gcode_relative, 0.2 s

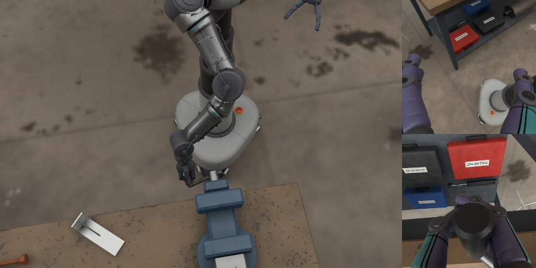R 215 -463 839, 25 -23 -94, 71 71 2, 0, tips 0 5 93, 8 -6 94, -8 -6 94. L 257 69 1097, 12 -81 -57, -99 -9 -8, 83, tips 0 50 96, 8 -49 97, -8 -49 97. Camera 532 -773 2137, -27 32 -91, 81 59 -3

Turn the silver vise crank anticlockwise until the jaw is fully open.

T1 G91 G1 X-8.4 Y-8.0 Z30.6
